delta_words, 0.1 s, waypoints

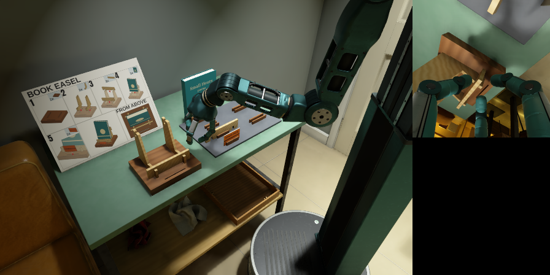R -63 616 754, -32 94 -10, 58 11 -80, 34, tips 0 -25 152, 22 13 152, -22 13 153. Base. Camera 1526, -2 63 77, 100 3 0

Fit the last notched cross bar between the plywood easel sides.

R right 59 down 7 away 72 tipaway 1 tipright 4 close 1t500500500i500501500m500500500 B500500501
